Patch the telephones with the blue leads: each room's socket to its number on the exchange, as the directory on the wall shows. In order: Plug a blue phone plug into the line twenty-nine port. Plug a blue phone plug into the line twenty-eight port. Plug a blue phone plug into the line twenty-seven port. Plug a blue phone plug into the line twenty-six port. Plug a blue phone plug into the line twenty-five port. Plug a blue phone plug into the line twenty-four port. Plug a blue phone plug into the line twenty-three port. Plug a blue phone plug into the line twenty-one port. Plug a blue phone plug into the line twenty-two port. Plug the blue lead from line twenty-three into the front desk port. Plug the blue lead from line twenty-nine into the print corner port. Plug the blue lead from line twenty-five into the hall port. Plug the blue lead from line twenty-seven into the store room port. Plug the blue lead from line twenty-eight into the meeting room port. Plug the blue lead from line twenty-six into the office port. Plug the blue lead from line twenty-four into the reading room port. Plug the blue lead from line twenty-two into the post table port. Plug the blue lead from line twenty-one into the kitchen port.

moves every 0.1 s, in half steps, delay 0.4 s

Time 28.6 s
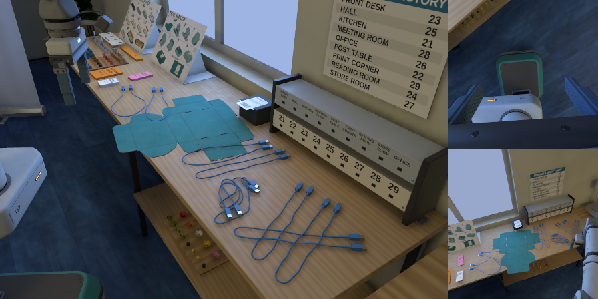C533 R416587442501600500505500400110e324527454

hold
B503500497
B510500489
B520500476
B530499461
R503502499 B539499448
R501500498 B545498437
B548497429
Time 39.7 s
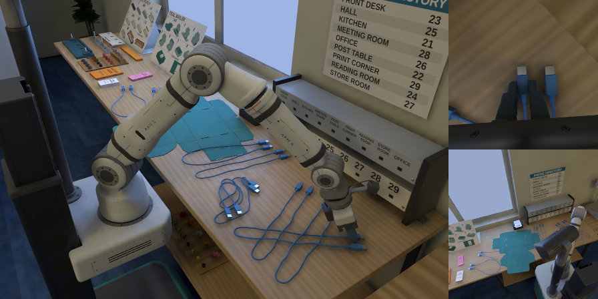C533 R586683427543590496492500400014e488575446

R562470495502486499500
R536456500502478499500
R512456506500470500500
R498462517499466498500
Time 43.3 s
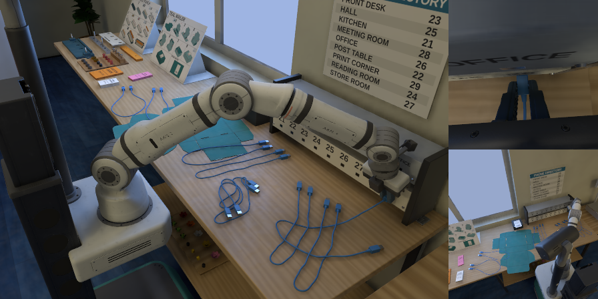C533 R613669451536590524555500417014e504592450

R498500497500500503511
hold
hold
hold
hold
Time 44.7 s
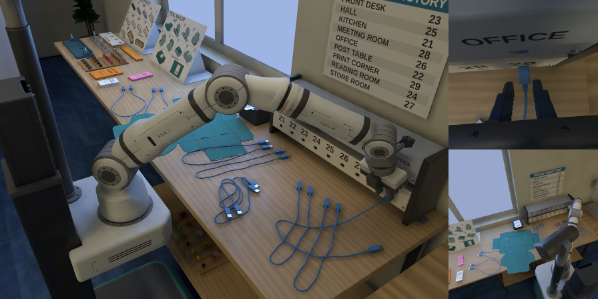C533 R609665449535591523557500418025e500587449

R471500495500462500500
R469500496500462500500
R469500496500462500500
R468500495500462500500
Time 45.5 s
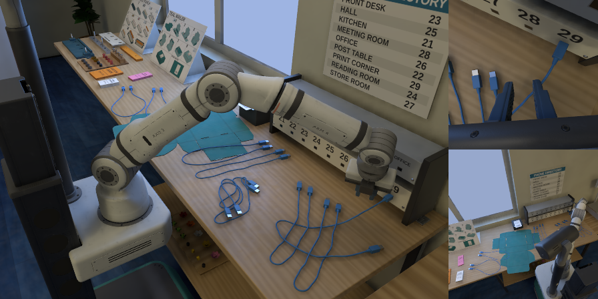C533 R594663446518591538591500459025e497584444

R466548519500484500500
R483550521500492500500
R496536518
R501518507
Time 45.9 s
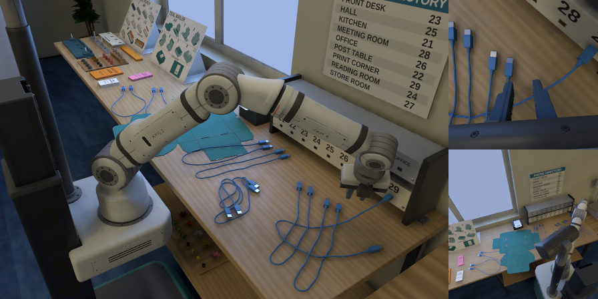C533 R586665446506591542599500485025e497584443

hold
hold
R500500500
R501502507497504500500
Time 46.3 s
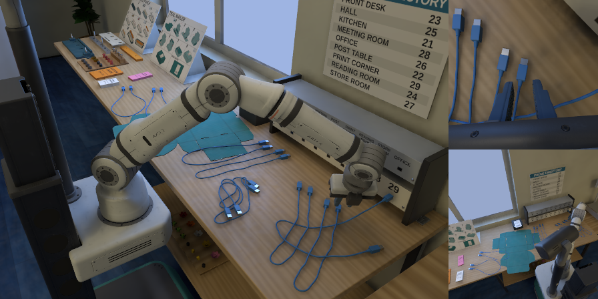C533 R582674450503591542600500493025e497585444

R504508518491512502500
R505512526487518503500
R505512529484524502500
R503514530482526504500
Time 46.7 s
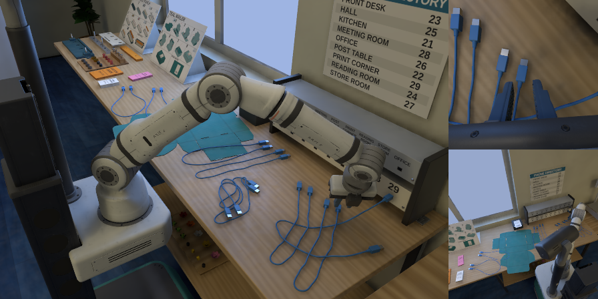C533 R582675450503591542600500493025e497585444

R505516532481524505500
R505524526485518504500
R501526512
R496524495
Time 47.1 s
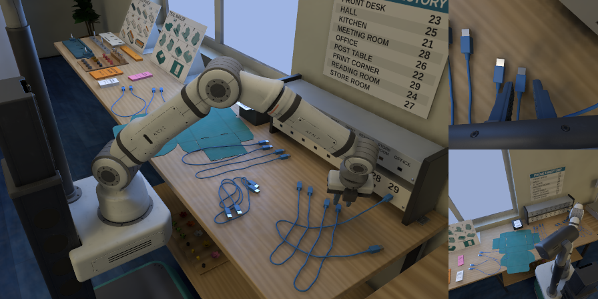C533 R583677454506594534598500481025e496583449

R494516482500502500500
R491508476
R490502475500500500500
R492500481
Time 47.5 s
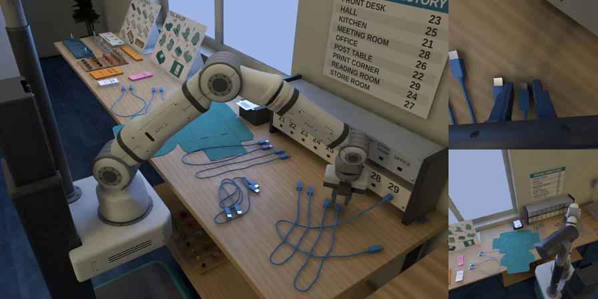C533 R584682460508597524595500468025e497583454

hold
hold
hold
R500498500500500500475
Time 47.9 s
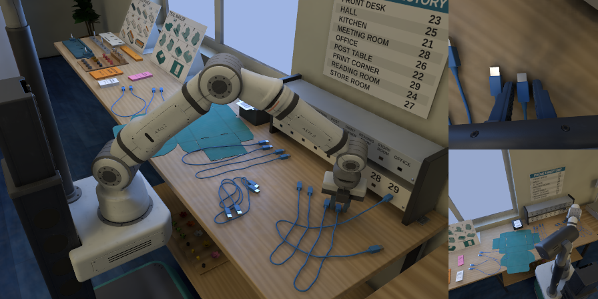C533 R582684455508597524595500467025e497583452

hold
hold
hold
hold
hold
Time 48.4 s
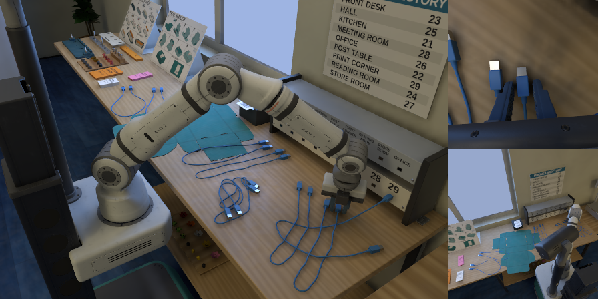C533 R582684454508597524595500467025e497583451

R499490498
R498472494502504499500
R498456494504514499500
R499452496506526498500
R503456500508532497500
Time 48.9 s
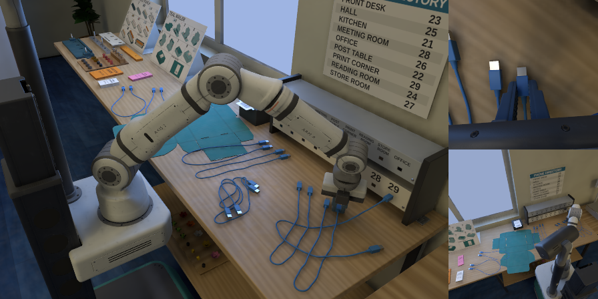C533 R582684454508597524595500467014e497583451

R504460502509536495500
R510468503508536494500
R519478505506536495500
R527490509506534495500
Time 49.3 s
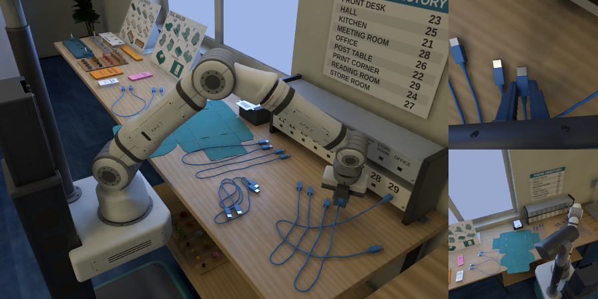C533 R581676453511596525591500458014e493579451

R531502511507534492500
R537510512507534492500
R545512515505532493500
R548510519503524495500
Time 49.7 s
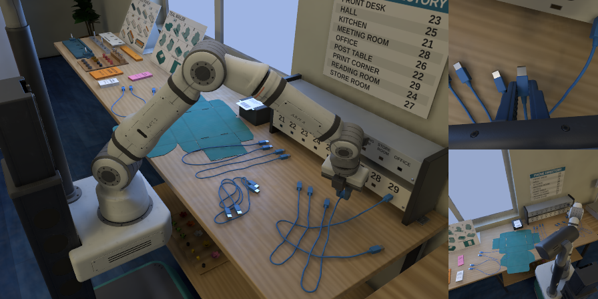C533 R584670454522594526577500436014e488575451

R543502519
R532498515
hold
hold
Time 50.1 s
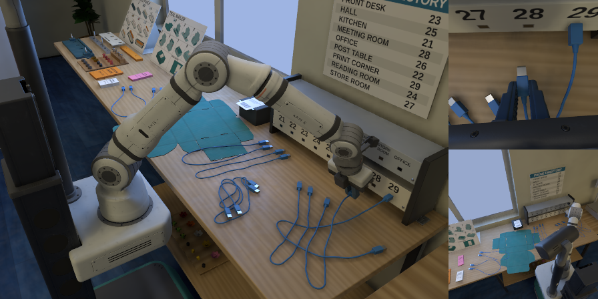C533 R592671456532592524559500419014e490576453

hold
hold
R500500500
R507498505
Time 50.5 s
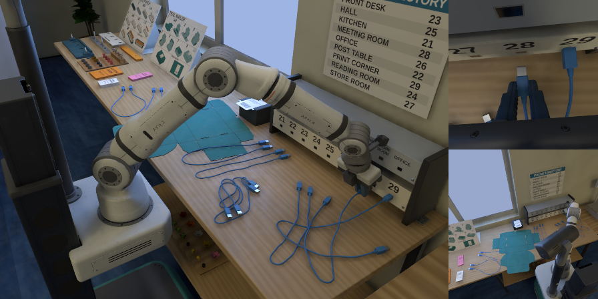C533 R598671460535591523555500416014e494580454

R519496511
R524496511
R519498511
R516498510
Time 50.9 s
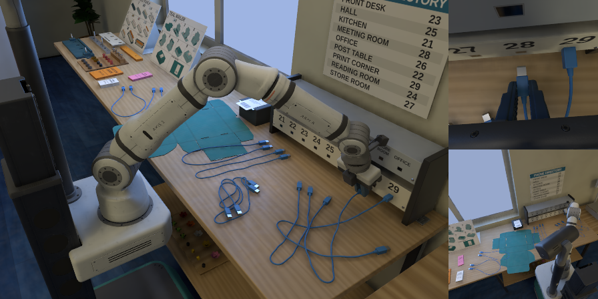C533 R598671460535591523555500416014e494580454

R516500510500500497500
R517504512
R520504512502502496500
R521506514
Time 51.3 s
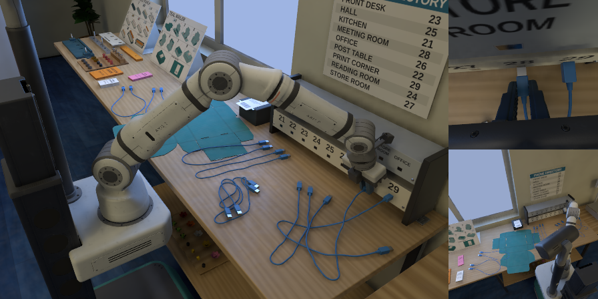C533 R602671462535591523555500416014e497582455

R521508514502500496500
R524508514
R525508516503500495500
R521508514
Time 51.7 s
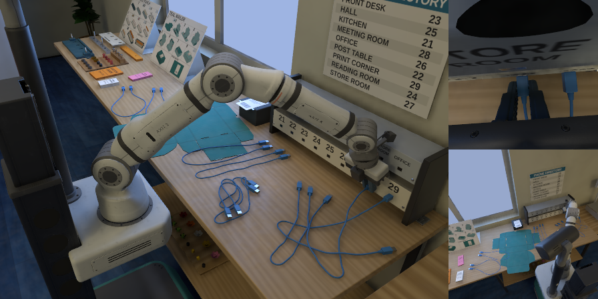C533 R605671464536590523555500416014e498584456

R516506510502500496500
R509504505499500498500
R503500500500500500500
R499500498500500500500
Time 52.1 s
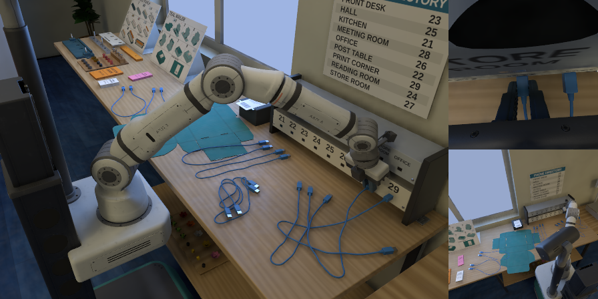C533 R605671464535591523555500416014e499585456

hold
hold
R499500498498500501511
hold
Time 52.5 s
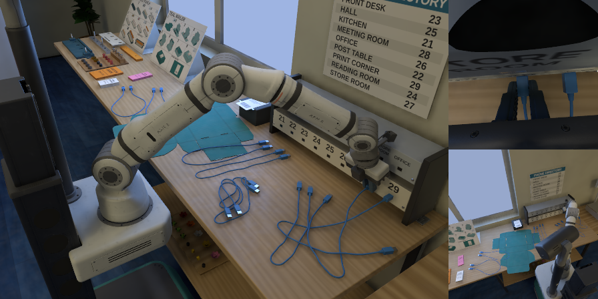C533 R605671464535591523555500416013e498584456

hold
hold
R497496500
R488480497
R473464491500498500500
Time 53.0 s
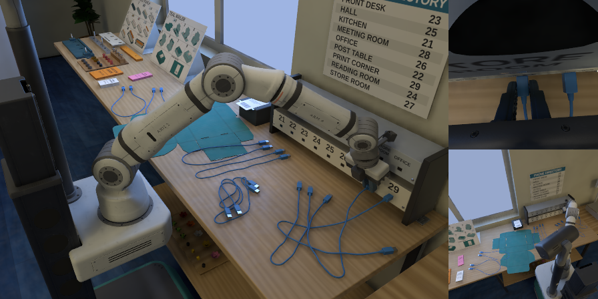C533 R605671463535591522555500416020e498584456

R451462493500486500500
R434472496500474500500
R431486503502466499500
R437494504503462500500
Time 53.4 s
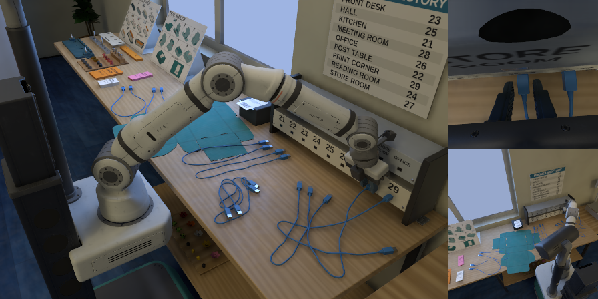C533 R604670463535591522555500416024e497583456

R444500503501460502500
R447500504500460500500
R448500505500462500500
R447500504501462502500
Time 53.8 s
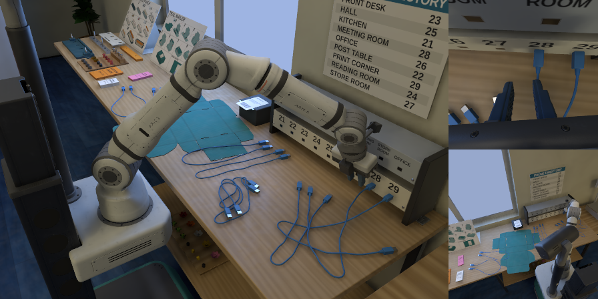C533 R593663462532591526565499424024e488574455

R442500504501462502500
R438504505500462500500
R438524515500470500500
R446544525501478502500
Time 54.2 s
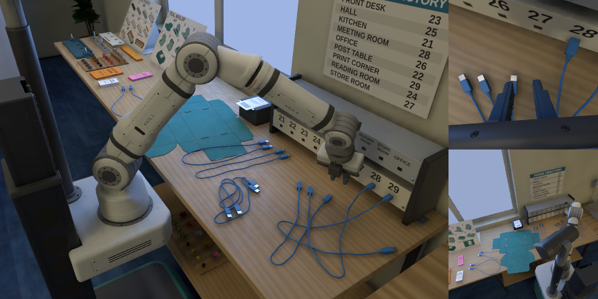C533 R580663463522591536586499449024e484571453

R468552528501488502500
R492548522
R500530513
hold
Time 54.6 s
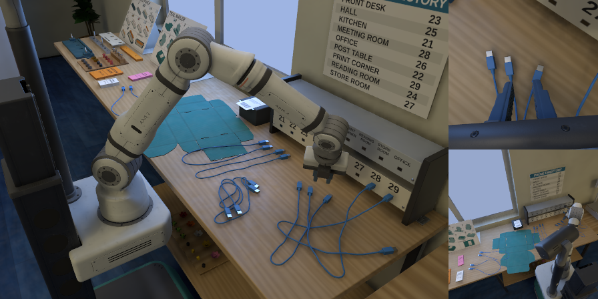C533 R567665465512591540596500472024e480568453

hold
hold
R504510505
R506522511
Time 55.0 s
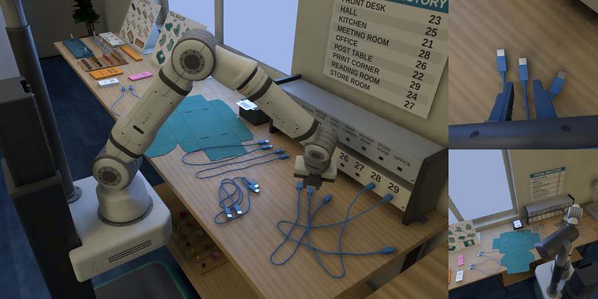C533 R564675470509591541597500478024e482570454

R507532515
R505534516
R503528513
R502522509
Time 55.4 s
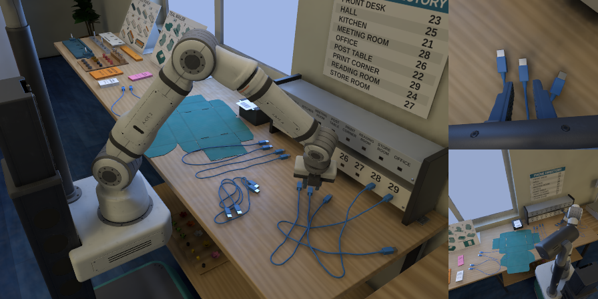C533 R564675470509591541597500478024e483570454

R501512504
hold
hold
R500498500500500500475
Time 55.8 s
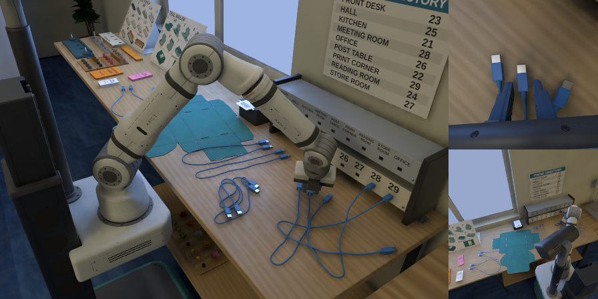C533 R565682473509591541597500478024e486573456

hold
hold
hold
hold
hold
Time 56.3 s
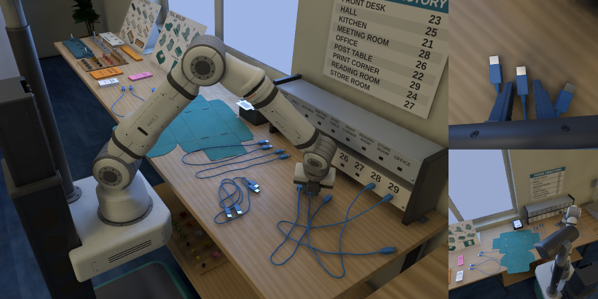C533 R565684474509591542597500477024e487573456

R500498503
R504486515
R507472528
R508460537500508500500
R508454537500518500500
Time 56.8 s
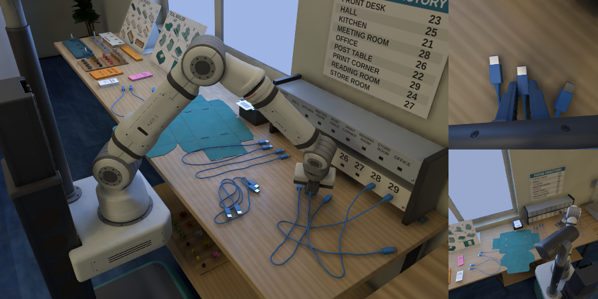C533 R565684474509591541597500477014e487573456

R510452523500528500500
R512454503500534500500
R520468487500538500500
R527482479500538500500
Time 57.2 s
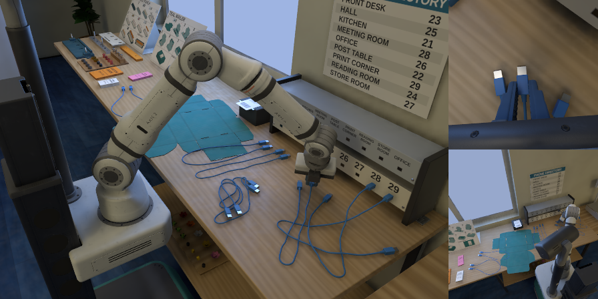C533 R567677480511591541596500474014e485571458

R533494477500538500500
R534500476499538498500
R536504474499538498500
R537506473500538500500
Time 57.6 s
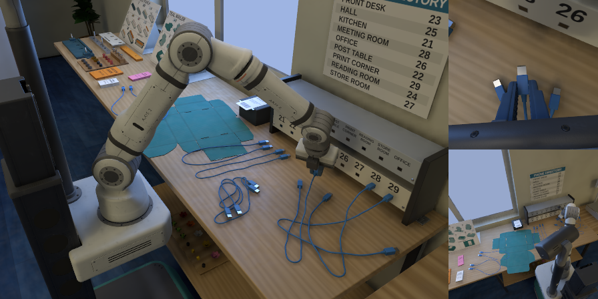C533 R570669480521591537587500450014e480567460

R546508471500536500500
R554508475500532500500
R554504491500520500500
R543500507
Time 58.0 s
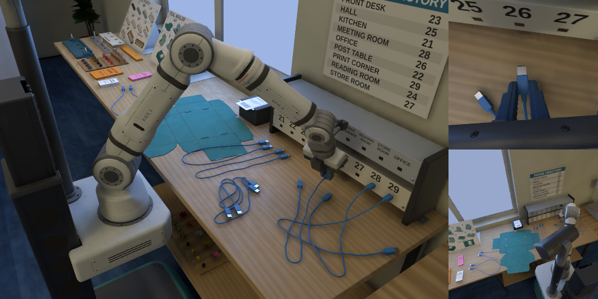C533 R576669475529591531572500431013e480568460

R525496509
R508498504499500498500
hold
hold
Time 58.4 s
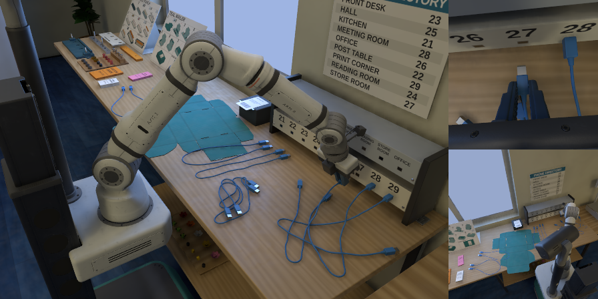C533 R588670471535591524555501416013e486572459

R511496507
R520494512
R521496514
R516500510
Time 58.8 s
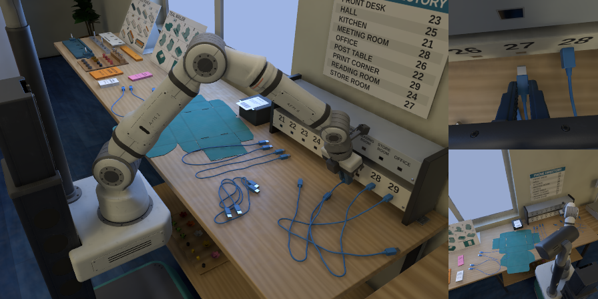C533 R590670472536591523555500416013e488573460

R515500509
R516502510502500499500
R518504514
R520504515503500498500
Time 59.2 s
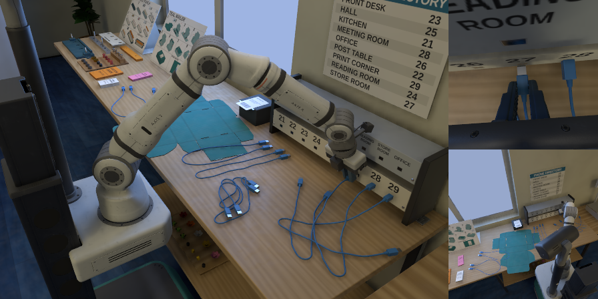C533 R594670474535591523555500416013e490575461

R522506516503500495500
R524508517
R522508516
hold
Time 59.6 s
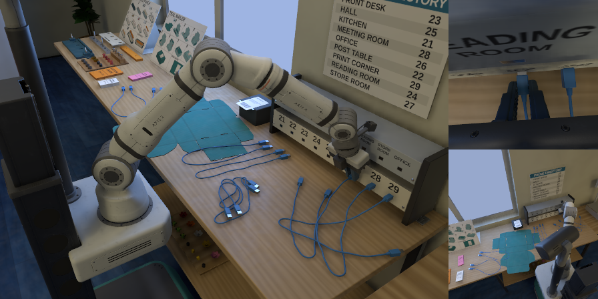C533 R596670476535591523555500416013e492577462

R517506512
R511504507500498497500
R504502505499498498500
R498500501498500501500
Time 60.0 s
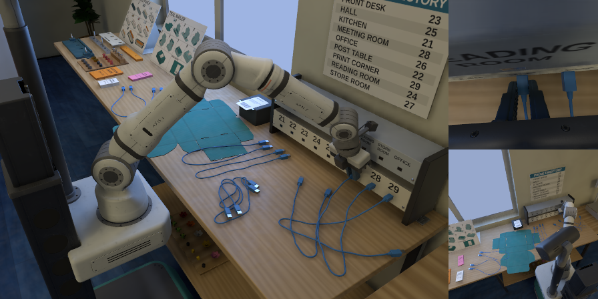C533 R597670476536590524554501416013e493578462

R497498500
hold
hold
R497500500500498500511
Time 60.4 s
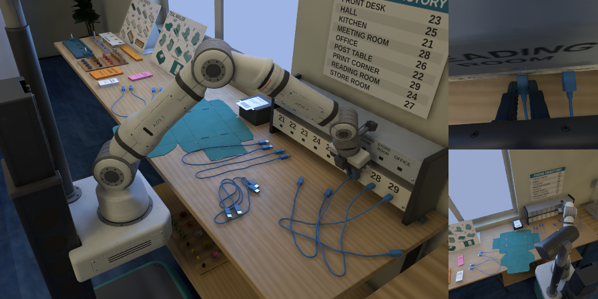C533 R597670476536590524555500416013e492577462

hold
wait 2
R493490498
R479472493
R455466495500508500500
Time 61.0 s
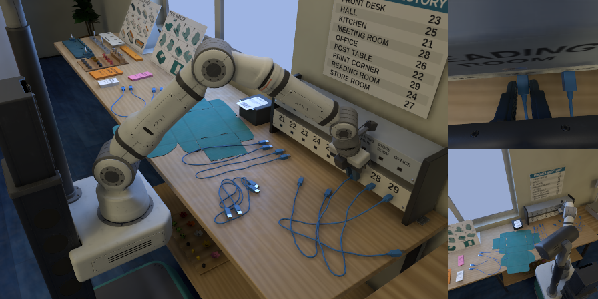C533 R596670476535591523555500416021e492577462

R428478498500522500500
R414492504498532501500
R417498507498536501500
R425502508500538500500
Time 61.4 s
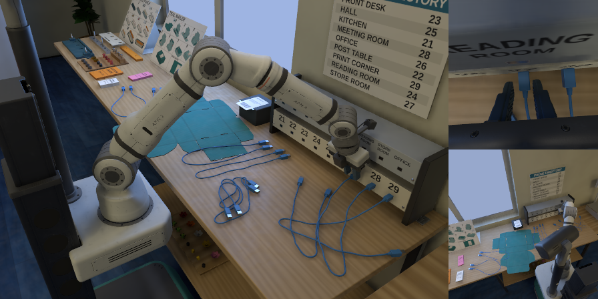C533 R595668476535591523555500417024e490575462

R429504507500538500500
R435504505500538500500
R438504505501538502500
R441504506500538503500
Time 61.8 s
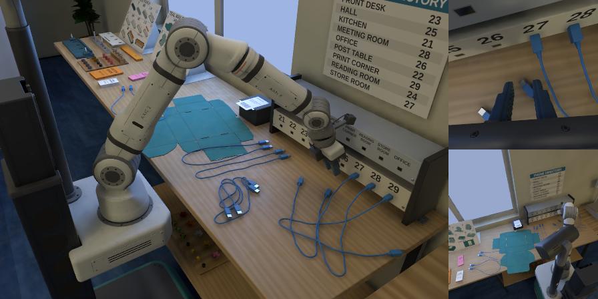C533 R580664476539591517540500408024e475565464

R441502506498538501500
R441504506500538500500
R441504506500538500500
R442504504500540500500
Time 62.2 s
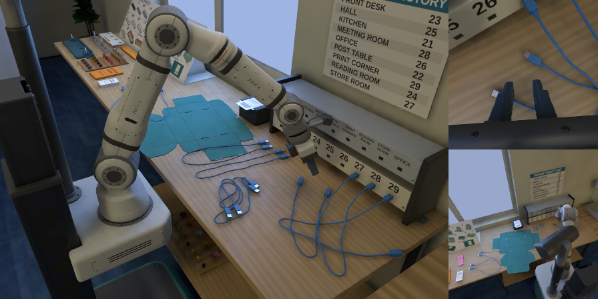C533 R566665477542590506513500401024e464559466

R442502504500540500500
R440504504500538500500
R437504507500538500500
R432504508501538502500
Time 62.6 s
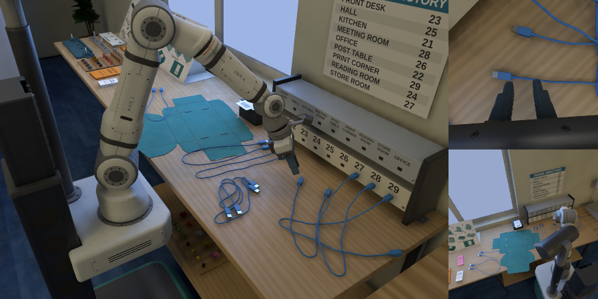C533 R551666478542591493483500402024e456556468

R428504506501540502500
R422508505498538501500
R415514505498536501500
R430524502500528500500
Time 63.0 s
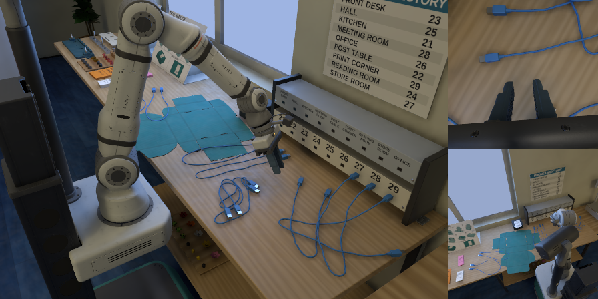C533 R539667480538590481456500410024e449554470

R461536492
R488534491501504502500
R496518495
hold
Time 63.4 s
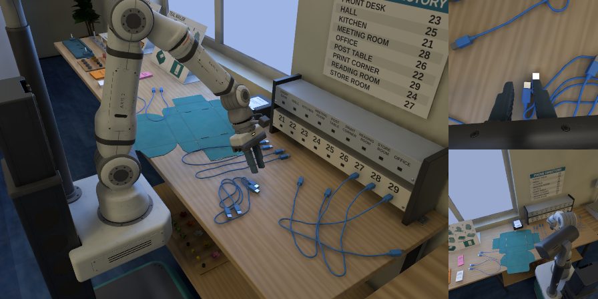C533 R522669481531590471433500426024e442552470

R500500500
hold
R508502494
R518508484
